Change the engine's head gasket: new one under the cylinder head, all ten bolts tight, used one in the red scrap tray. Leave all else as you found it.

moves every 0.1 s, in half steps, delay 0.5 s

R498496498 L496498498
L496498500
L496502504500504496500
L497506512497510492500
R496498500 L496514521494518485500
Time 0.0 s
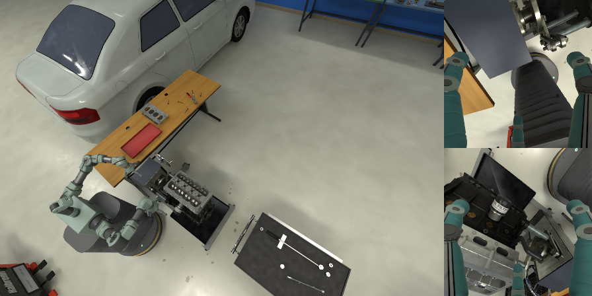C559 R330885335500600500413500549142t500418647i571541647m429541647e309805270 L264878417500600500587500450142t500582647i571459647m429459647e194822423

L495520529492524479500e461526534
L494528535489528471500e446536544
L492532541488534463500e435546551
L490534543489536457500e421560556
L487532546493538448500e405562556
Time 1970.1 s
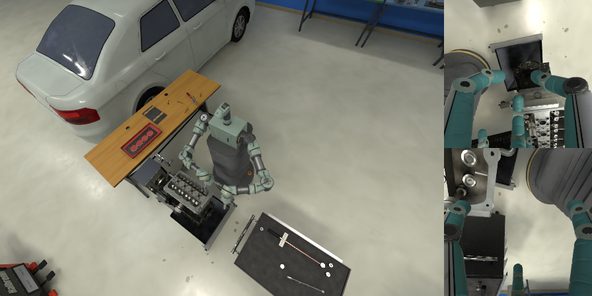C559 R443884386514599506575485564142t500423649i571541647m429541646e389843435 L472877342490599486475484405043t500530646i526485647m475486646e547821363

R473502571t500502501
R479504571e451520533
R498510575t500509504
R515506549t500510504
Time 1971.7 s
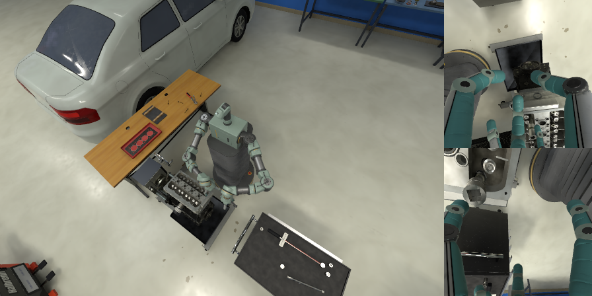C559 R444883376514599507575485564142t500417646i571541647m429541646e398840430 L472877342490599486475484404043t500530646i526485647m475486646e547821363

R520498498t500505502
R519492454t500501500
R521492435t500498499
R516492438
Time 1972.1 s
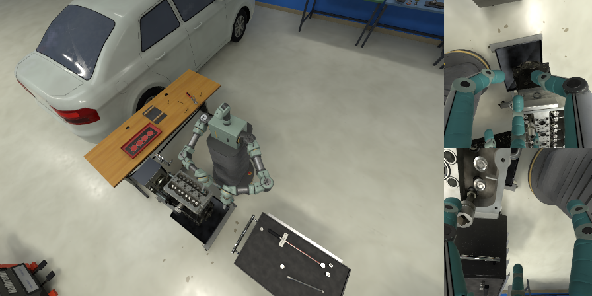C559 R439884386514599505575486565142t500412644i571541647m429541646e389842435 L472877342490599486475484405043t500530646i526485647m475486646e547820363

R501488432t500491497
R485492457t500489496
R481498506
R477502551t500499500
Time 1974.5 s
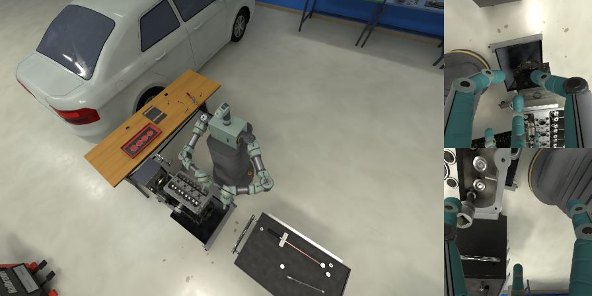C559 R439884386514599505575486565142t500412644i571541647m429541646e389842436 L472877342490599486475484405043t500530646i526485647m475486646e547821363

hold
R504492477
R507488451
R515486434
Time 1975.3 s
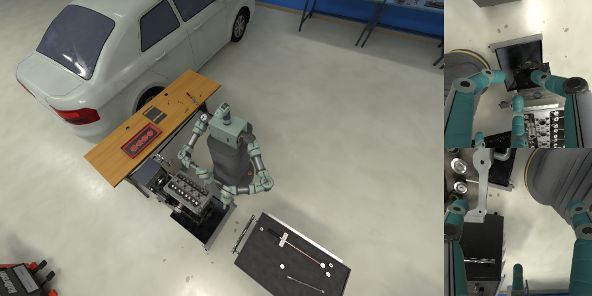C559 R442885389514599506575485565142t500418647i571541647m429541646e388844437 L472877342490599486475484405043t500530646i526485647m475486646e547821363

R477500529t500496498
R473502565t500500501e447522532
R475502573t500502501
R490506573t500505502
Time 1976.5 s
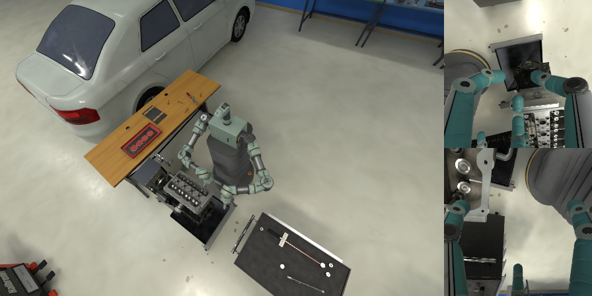C559 R442885389514599505575486565142t500420647i571541647m429541646e388844437 L472876342490599486475484405043t500530646i526485647m475486646e547821363

R479500528t500494498e474514517
R475502565t500500501
R475504573t500503501
R490506573t500507503
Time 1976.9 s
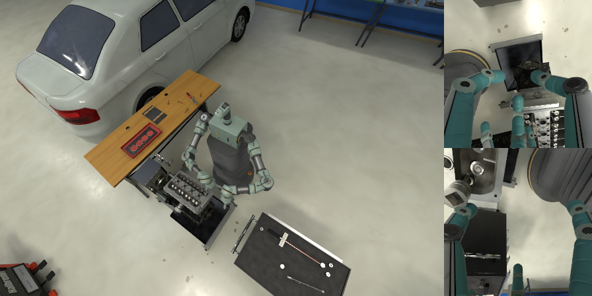C559 R445884379514599506575485564142t500425649i571541647m429541646e396842432 L472876342490599486475484405043t500530646i526485647m475486646e547821363

R509508567t500511504
R519502524t500508503
R517496472t500501500
R518490440
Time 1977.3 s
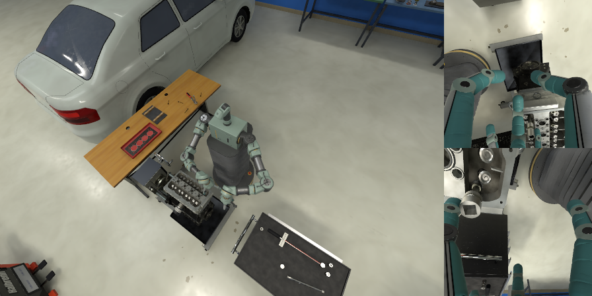C559 R441884382514599505575486565142t500410643i571541647m429541646e393843433 L472877342490599486475484405043t500530646i526485647m475486646e547821363

R519490436t500498499
R509488437t500494498e559492468
R494490438t500487496
R480496478t500487496
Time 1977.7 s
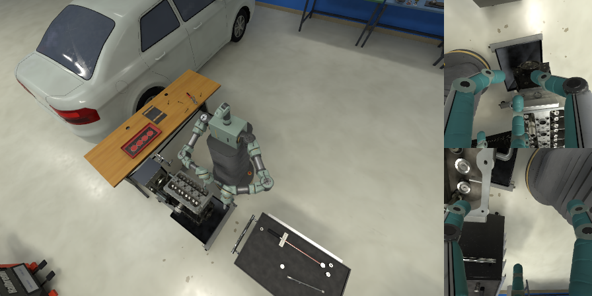C559 R441885390514599505575486565142t500420647i571541647m429541646e387844438 L472876342490599486475484405043t500530646i526485647m475486646e547821363

R477500529t500496499
R474502563t500501500
R475502573t500503501
R492506573
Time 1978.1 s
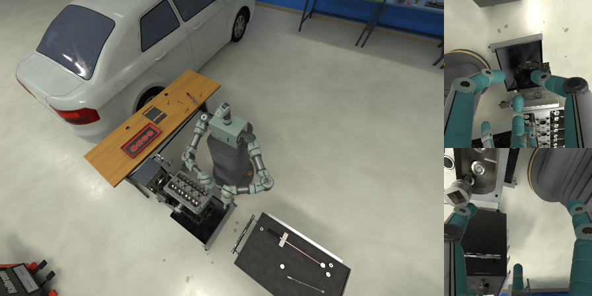C559 R445884377514599506575485564142t500420647i571541647m429541646e398842431 L472877342490599486475484405043t500530646i526485647m475486646e547821363

R509506567t500509504
R519502524t500507503
R517496472t500502500e536502480
R520492442t500499499e559498466
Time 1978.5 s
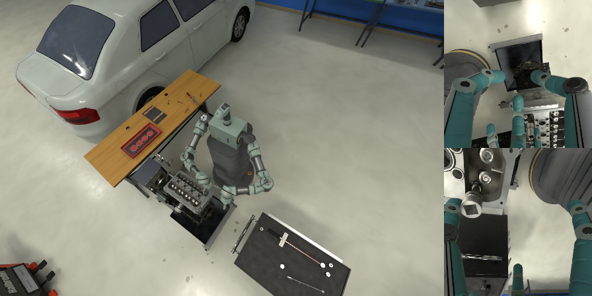C559 R440884383514599505575486565142t500411643i571541647m429541646e390843435 L472877342490599486475484405043t500530646i526485647m475486646e547821363

R520490438t500498499
R509488437t500493498
R493490436t500488496
R479496476t500487496
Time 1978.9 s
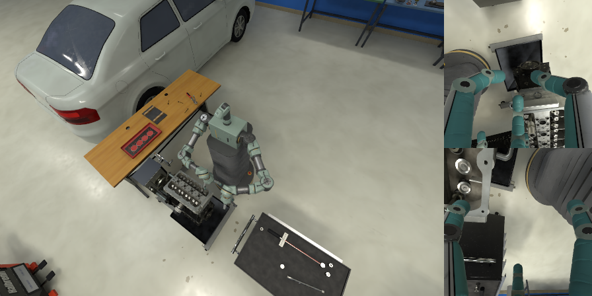C559 R441885390514599505575486565142t500420647i571541647m429541646e386844438 L472876342490599486475484405043t500530646i526485647m475486646e547821363

R477500529t500495498
R474502563t500501500
R475502573t500503501
R490506573t500506503
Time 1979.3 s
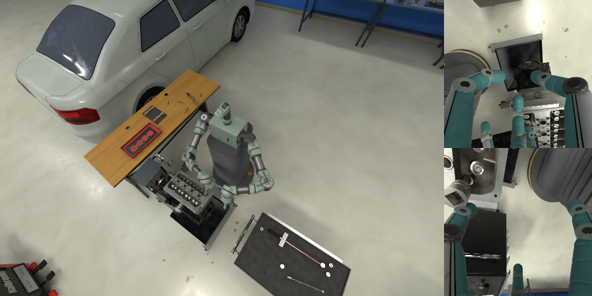C559 R445884379514599506575485564142t500424649i571541647m429541646e396843432 L472877342490599486475484405043t500530646i526485647m475486646e547821363

R509506567t500510504
R519502524t500508503
R517496474t500502500e534502480
R520492442t500499500e559498466
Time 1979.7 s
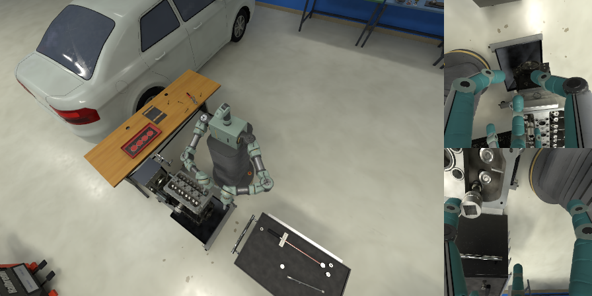C559 R440885383514599505575486565142t500410643i571541647m429541646e391843435 L472877342490599486475484405043t500530646i526485647m475486646e547821363

R519490436
R509488435t500494498
R493490436t500488496
R480496480t500487495
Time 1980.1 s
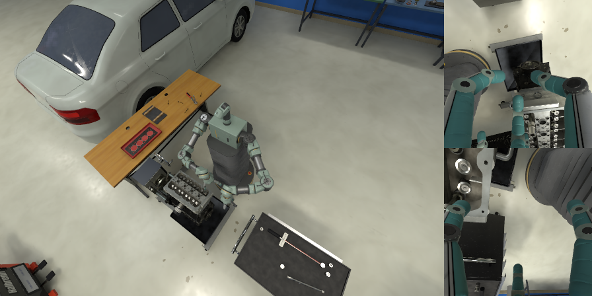C559 R442885389514599505575486565142t500420647i571541647m429541646e388844437 L472876342490599486475484405043t500530646i526485647m475486646e547821363

R479500530t500496498
R475502565t500501500
R475502571t500503501
R489506571t500506503
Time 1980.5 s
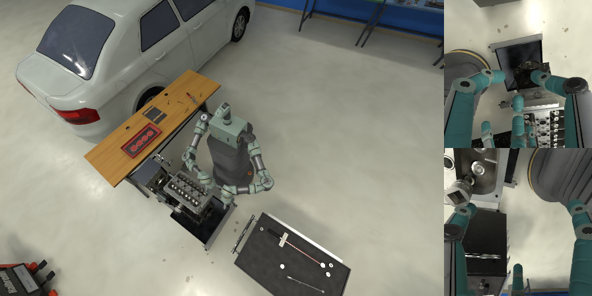C559 R445884379514599506575485564142t500423649i571541647m429541646e396843432 L472876342490599486475484405043t500530646i526485647m475486646e547821363

R507508572t500509504
R514506553t500507503
Rt500501500
Rt500499500
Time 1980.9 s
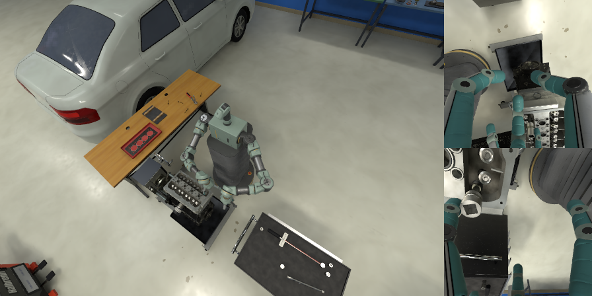C559 R440885383514599505575486565142t500411643i571541647m429541646e391843435 L472877342490599486475484405043t500530646i526485647m475486646e547821363

hold
hold
R503494476e527504485
R511490449e547500471
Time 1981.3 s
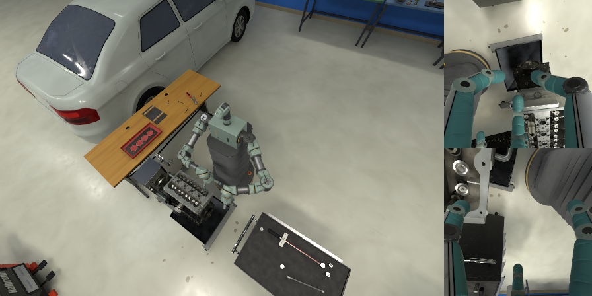C559 R441886392514599505575486565142t500420647i571541647m429541646e386845439 L472877342490599486475484405043t500530646i526485647m475486646e547821363

R519488434
R522490437
R511488434t500495498
R495490436t500488495
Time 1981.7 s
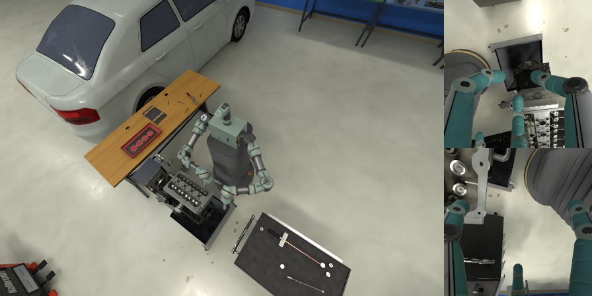C559 R441886392514599506575485564142t500418647i571541647m429541646e386845439 L472877342490599486475484405043t500530646i526485647m475486646e547821363

R479496476t500487495
R477500531t500494498
R475502565t500501500
R475502573
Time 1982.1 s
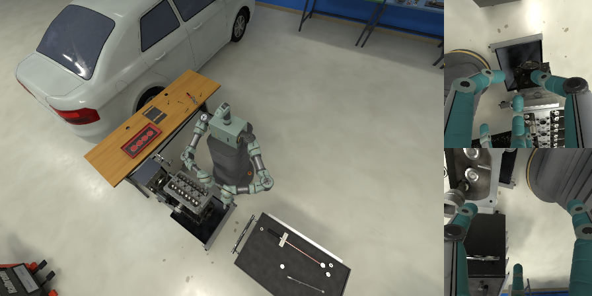C559 R445885383515599507575484564141t500428650i571541647m429541646e393844434 L472876343490599486475484405043t500530646i526485647m475486646e547821363

R492506573t500507503
R509506567t500510504e472518523
R519502524t500507503e506514501
R517496472t500501500
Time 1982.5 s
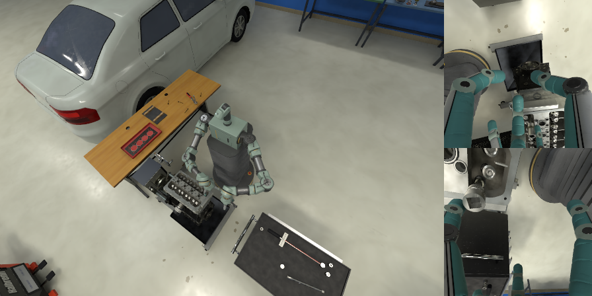C559 R442885379514599506575485564142t500414645i571541647m429541646e396843432 L472877342490599486475484404043t500530646i526485647m475486646e547821363

R520490440t500499500
R519490436
R509488437t500494498
R494490438t500488496
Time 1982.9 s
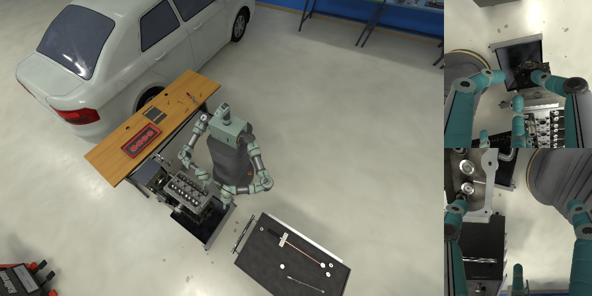C559 R440886391514599505575486565142t500419647i571541647m429541646e387845438 L472876342490599486475484405043t500530646i526485647m475486646e547821363

R480496478t500488495
R479500528t500496498
R477502565t500501500
R475502573t500502501
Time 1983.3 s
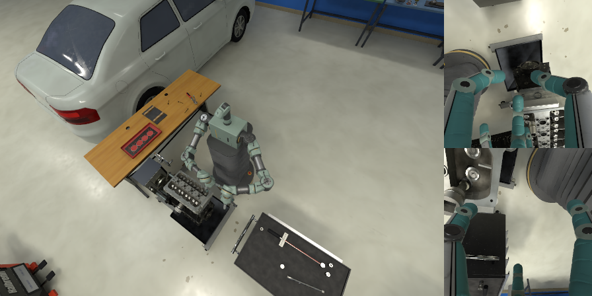C559 R445884381515599506575485564142t500427650i571541647m429541646e396844432 L472876342490599486475484405043t500530646i526485647m475486646e547821363

R490506573t500505503
R505508572t500509504e468520525
R513506551t500507503
Rt500502500
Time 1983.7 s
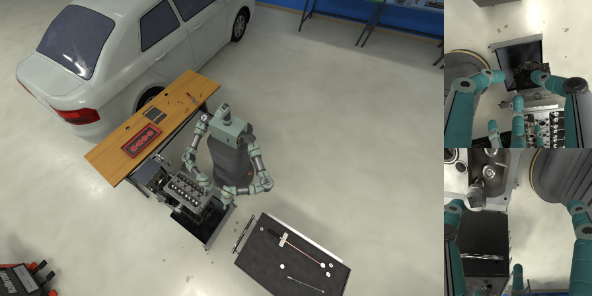C559 R441885380514599505575486565142t500413644i571541647m429541646e394843433 L472877342490599486475484405043t500530646i526485647m475486646e547821363

Rt500499500
hold
R498498504
R500496500
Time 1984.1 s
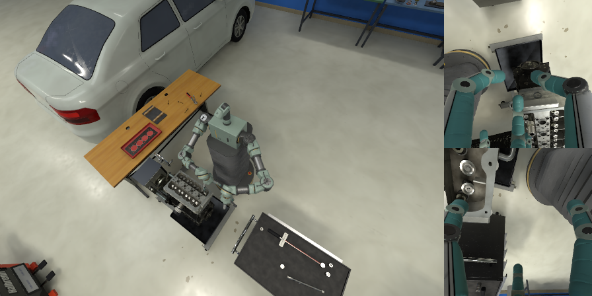C559 R440886391514599505575486565142t500418647i571541647m429541646e387845438 L472876342490599486475484405043t500530646i526485647m475486646e547821363

R506494477
R511490451
R517488436
R519490436
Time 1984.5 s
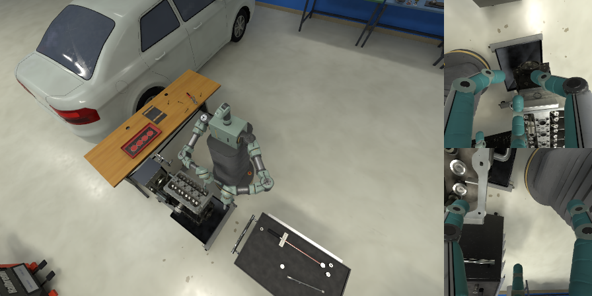C559 R441886392514599506575485565142t500418647i571541647m429541646e386846439 L472877342490599486475484405043t500530646i526485647m475486646e547821363

R511488434t500495498
R495490436t500488495
R480496478t500487495
R477500531t500495498
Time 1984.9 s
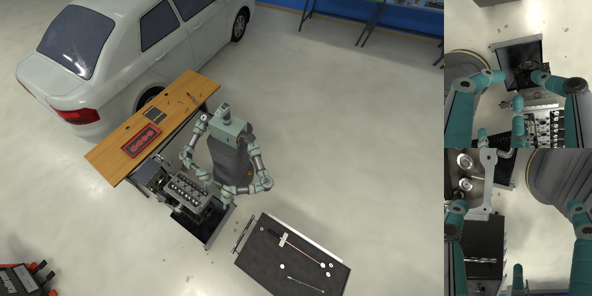C559 R442886387514599506575485564142t500419647i571541647m429541646e389846437 L472877342490599486475484405043t500530646i526485647m475486646e547821363

R475502565t500501500
R475502571t500503501e447520534
R490506573e459522530
R509508567t500510504
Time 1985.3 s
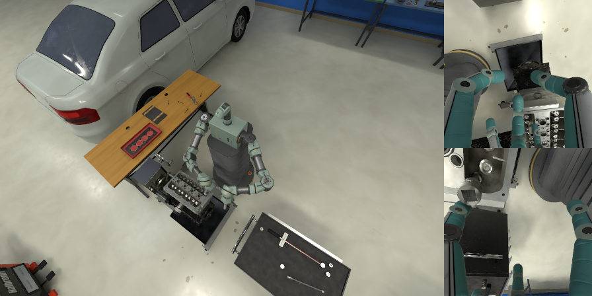C559 R444884376514599507575485564142t500417646i571541647m429541646e399842431 L472877342490599486475484404043t500530646i526485647m475486646e547821363

R519502524t500508503
R517496472t500502501
R520492442t500499500
R520492438
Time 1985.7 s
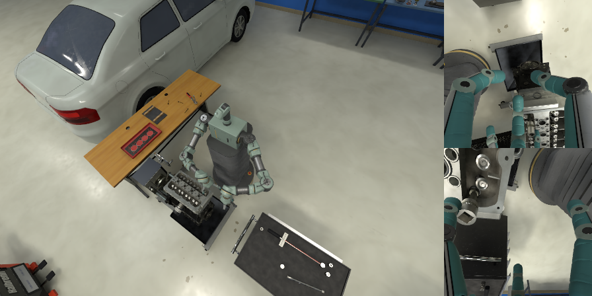C559 R439885384514599505575486565142t500411643i571541647m429541646e391844435 L472877342490599486475484405043t500530646i526485647m475486646e547821363

R509488437t500494498
R494488438t500488496
R480494478t500487495
R479500528t500496498 L496496504500494502500
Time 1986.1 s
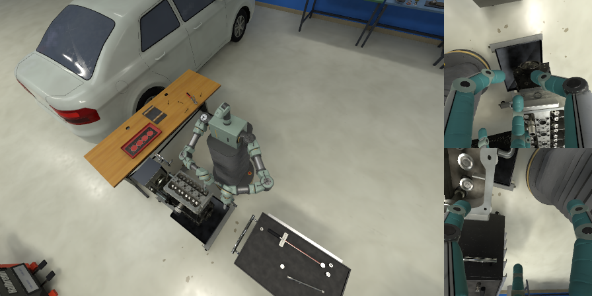C559 R442886387514599506575485564142t500420647i571541647m429541646e389846437 L472877342490599486475484405043t500530646i526485647m475486646e547821363

R476502563t500501500 L499494506503460506500
R475502571t500503501e447520534 L501494508507420511500
R490506573e457520531 L503496506512388515500
R507508570t500509504e472520523 L502498504512378517500
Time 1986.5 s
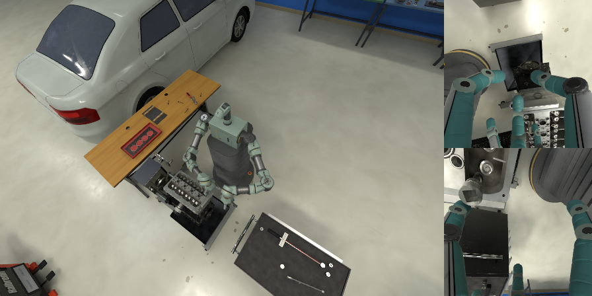C559 R444884376514599506575485564142t500418647i571541647m429541646e398843431 L472877342490599486475484405043t500530646i526485647m475486646e547821363

R519504524t500507503 L500496502512376519500
R517496474t500502501 L500496500512378519500
R520492440t500499500 L500498502514378519500
R519490436 L500498502514378517500
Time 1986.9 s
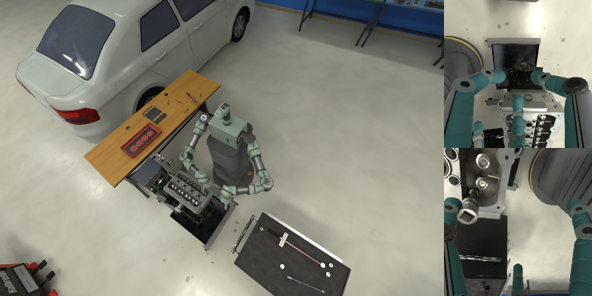C559 R439885384514599505575486565142t500412644i571541647m429541646e391844435 L472877342490598486503486401043t500530646i526485647m475485646e547820363

R509488435 L498498502514376517500
R493488436t500488495 L498498500514376517500
R480496478t500487495 L498500500514376517500
R479500530t500495498 L496496504512378517500
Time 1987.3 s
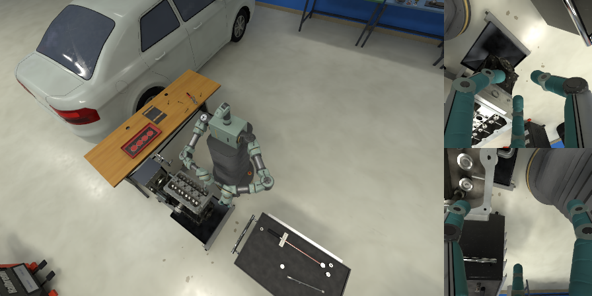C559 R443886386515599506575485564142t500423649i571541647m429541646e391845435 L472876342489598486576499435043t500530646i526485647m475485646e548816363

R475502565t500501500 L497494508512378517500
R475502573t500503501e445520534 L499492508512378519500
R490506573e457522531 L501494506512376519500
R508504574t500509504e468518525 L502496504512376519500
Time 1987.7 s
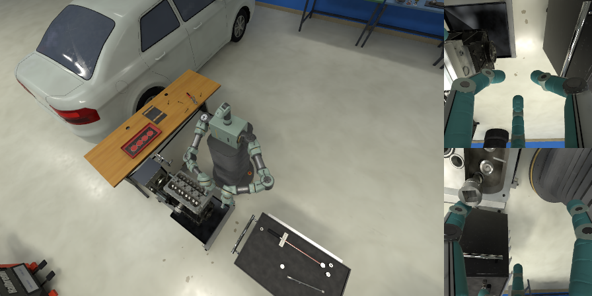C559 R444885376514599506575485564142t500419647i571541647m429541646e398843431 L472877342490599486599510494043t500530646i526485647m475485646e547814363

R512476559t500507503 L502498502512376517500
R498446542t500502501 L502498502514378517500
R460442536t500499500 L498498502514378517500
R418458543 L493498507512384517500
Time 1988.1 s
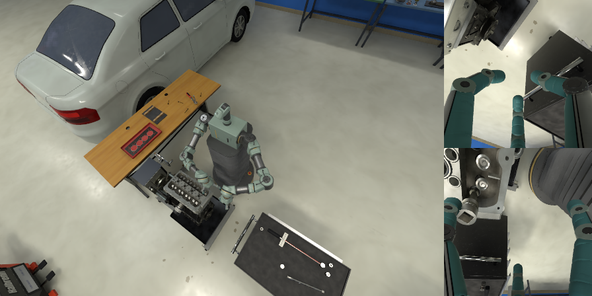C559 R439885384514599505575486565142t500411643i571541647m429541646e391844435 L472877342490598486576517563043t500530646i526485647m475485646e547810364

R389476550e418488563 L464498526507418511500
R381482553e419496571 L431498547503458506500
R381484553e425498574 L406500562500488502500
R383486550 L398502567
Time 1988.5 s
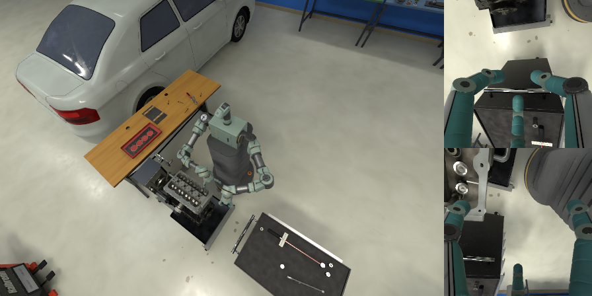C559 R439880395514599505575486565142t500419647i571541647m429541646e383841439 L472877342490599486503514599043t500530646i526485647m475485646e546806364

R383484550 L400502567
R385484550 L400502567
R385482550 L402502567
R390484548 L400502567
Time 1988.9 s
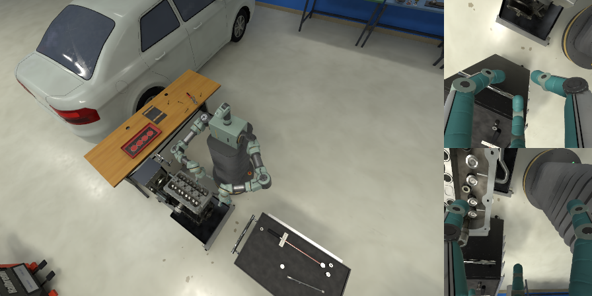C559 R422877402514599505575486565142t500418647i571541647m429541646e372839448 L465877347490598486467510594043t500530646i526485647m475485646e542804363

R423488534 L400502567
R462494518 L404502562
L434500545
hold
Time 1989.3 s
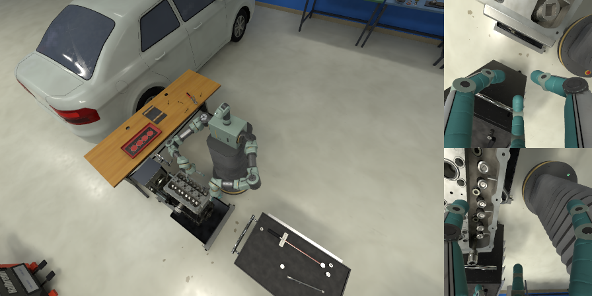C559 R402874410515599505575485565142t500418647i571541647m429541646e359837462 L448878358490598486466510594043t500530646i526485647m475485646e524801362

hold
L504496502
R504496502
hold
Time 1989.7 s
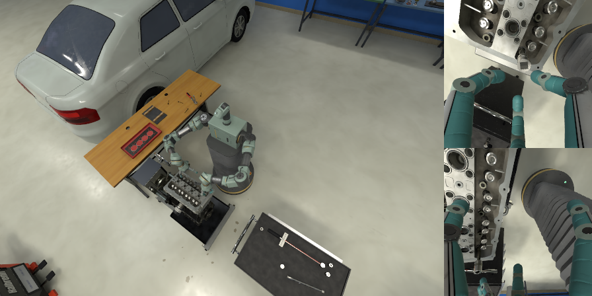C559 R389873416515599506575485565142t500418647i571541647m429541646e353835473 L429879370490598485466510594043t500530646i526485647m475485646e501800365

hold
L502498500
hold
hold
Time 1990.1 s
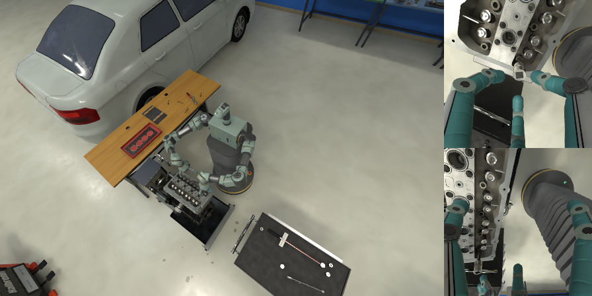C559 R389873415514599506575485565142t500418647i571541647m429541646e353835473 L428879370490598486466510594043t500530646i526485647m475485646e500800366

L504498500
hold
hold
L502498502
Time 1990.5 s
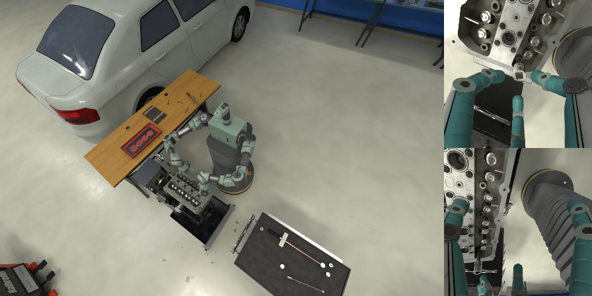C559 R389873415514599506575485565142t500418647i571541647m429541646e353835473 L428878370490598486466510594043t500530646i526485647m475485646e500800366

L502506502
L500518500
L500530500
L498534498
L498536500
L498536500
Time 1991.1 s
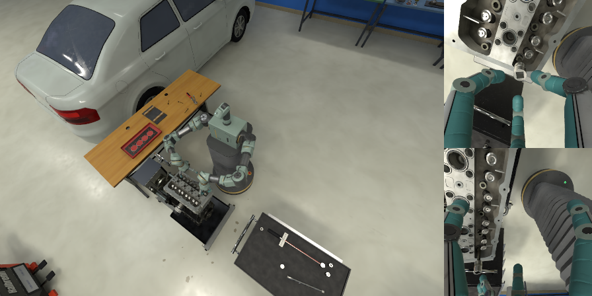C559 R389873415514599506575485565142t500418647i571541647m429541646e353835473 L428879370490598486466510594043t500530646i526485647m475485646e501800365

L498528500
L500516500
hold
hold
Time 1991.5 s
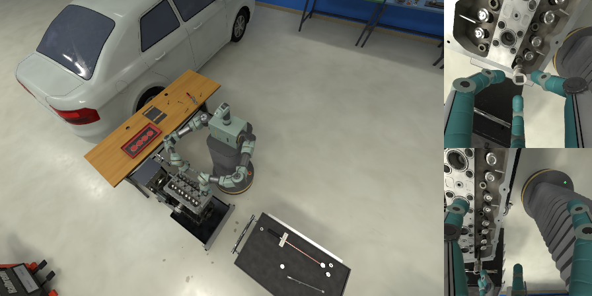C559 R389873415514599506575485565142t500418647i571541647m429541646e353835473 L428883370490598486466510594043t500530646i526485647m475485646e500803365

hold
hold
Lt500497500i497502500m503502500
L502498502t500489500i490506500m510506500
